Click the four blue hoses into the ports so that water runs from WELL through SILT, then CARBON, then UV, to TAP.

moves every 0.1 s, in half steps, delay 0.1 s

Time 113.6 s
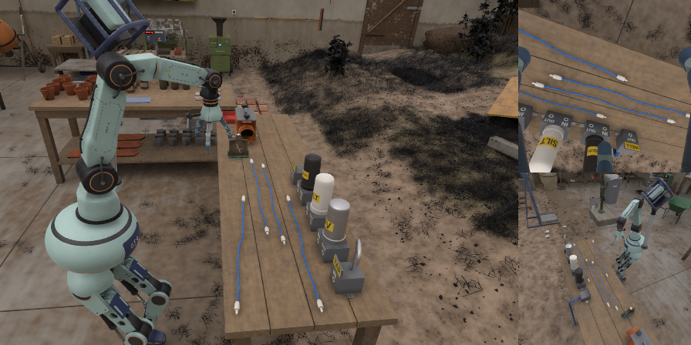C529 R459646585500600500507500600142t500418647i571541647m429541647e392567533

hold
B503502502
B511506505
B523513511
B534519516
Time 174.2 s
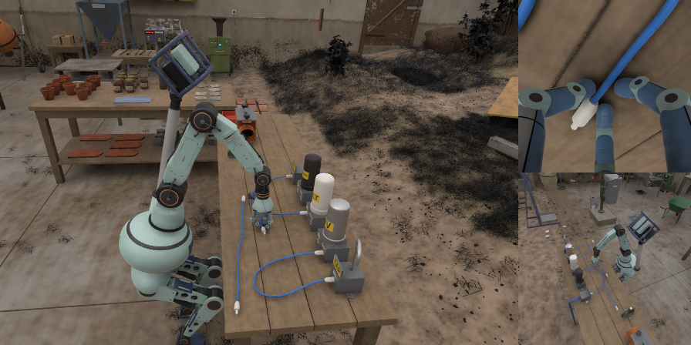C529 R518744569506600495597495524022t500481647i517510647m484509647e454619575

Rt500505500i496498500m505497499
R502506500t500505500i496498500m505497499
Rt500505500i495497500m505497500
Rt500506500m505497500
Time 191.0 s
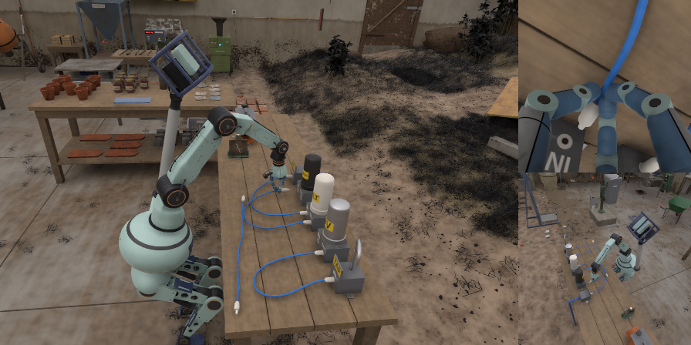C529 R538736635508600502485499599002t500487647i508504647m498505646e469630595

R512498502498504500500
R522496502498508498500
R526496502500508498500
R526498502502508498500
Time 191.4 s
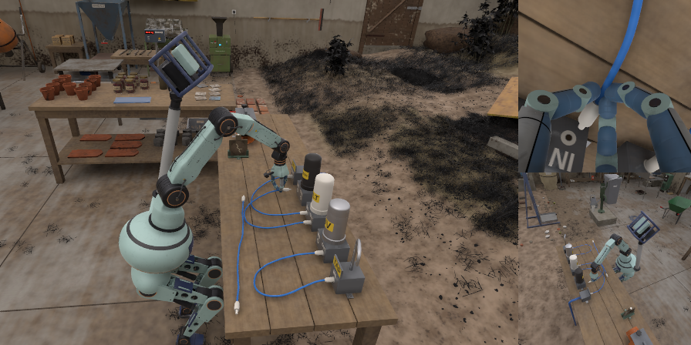C529 R540736635508600501488500599002t500487647i508504647m498505646e470631595

R526500502500508498500
R524500504500508498500
R516504504
R512506502
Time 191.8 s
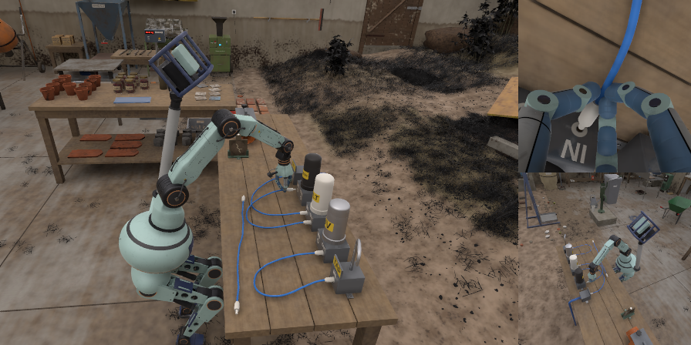C529 R546735635510600501494500600002t500487647i508504647m498505646e473634596

R510508502
R508508504
R508506504
R508504502
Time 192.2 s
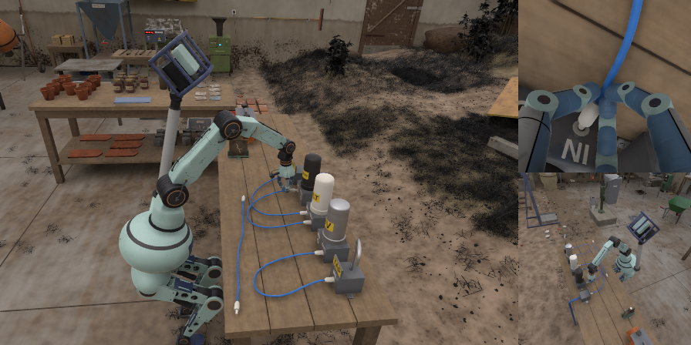C529 R548737636510600501494500600002t500487647i508504647m498505646e475636597

R510500500
R512498502
R518498502t500525485i470483474m527481474
R522500502t500529481i466481468m530478468
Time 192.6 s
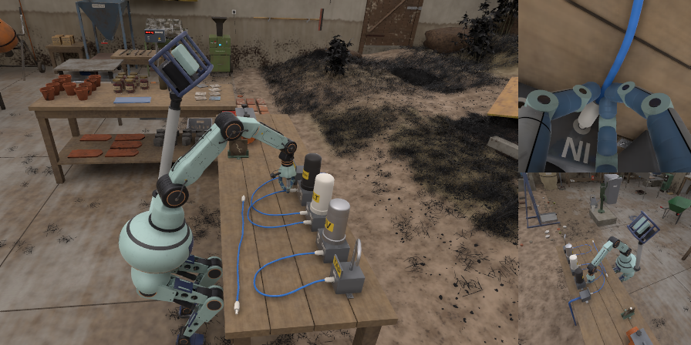C529 R550737636509600501494500600002t500487647i508504647m498505646e476637598

R522500502t500532478i462479462m534476462
R524498502t500535473i460477455m536475455
R530498502t500538470i457476449m538474449
R528500502t500539468i456476446m539473446
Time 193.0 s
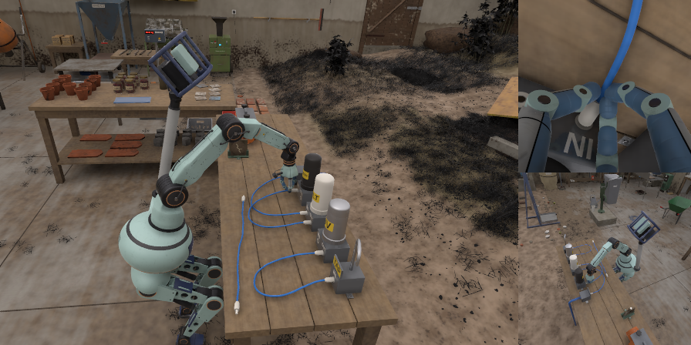C529 R552737637509600501494500600002t500487646i508504647m499505646e478639598

R526500502
Rm538473447
hold
hold
R518500502
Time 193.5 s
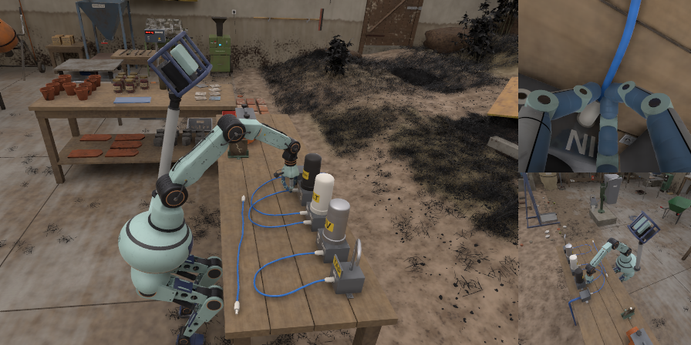C529 R553737637508600500494500600002t500487646i508504647m500505645e479640599

R512500500
R508500500
R502500500
R498500498
